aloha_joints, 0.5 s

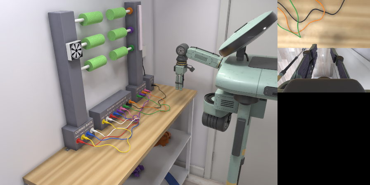R joints 101 108 -71 98 111 -104 3, 544 -354 131, 2 0 -100, 0 -100 0, 42. Torso joints 579. Base. Camera 25 1091 753, 46 -79 -40, -87 -49 -3
[1.763, 1.888, -1.243, 1.709, 1.944, -1.817, 0.051, 0.35, 0.579, 0.000, 0.000, 0.000]

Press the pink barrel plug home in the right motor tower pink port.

done
